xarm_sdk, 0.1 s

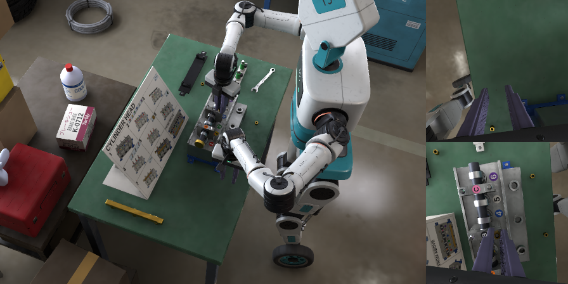R 409 -26 982, 0 0 -100, -85 53 0, 12. L 355 246 921, 0 0 -100, 96 -26 0, 32. Base. Camera 401 1168 2517, 1 -56 -83, -100 -8 4
right.set_servo_cartesian([409.3, -25.9, 982.3, -179.9, 0.1, -122.2])
right.set_gripper_position(80)
left.set_servo_cartesian([355.2, 245.7, 921.5, 179.9, -0.1, 74.8])
left.set_gripper_position(215)
base.move(0.0, 0.0, 0.0)

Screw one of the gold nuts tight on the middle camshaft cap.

right.set_servo_cartesian([409.2, -25.9, 982.3, -180.0, 0.1, -151.2])
right.set_gripper_position(3)
left.set_servo_cartesian([355.6, 245.5, 921.6, 179.9, -0.1, 74.8])
